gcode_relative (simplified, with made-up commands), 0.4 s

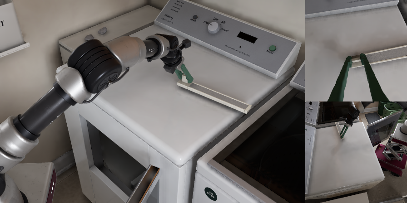R 640 509 1002, 37 45 -81, 76 -64 -1, 27. Camera 450 -563 1763, 4 77 -63, 100 -6 0

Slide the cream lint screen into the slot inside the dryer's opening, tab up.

G91 G1 X-22.9 Y-9.7 Z34.7 A0.0 B0.0 C0.0 S0.0
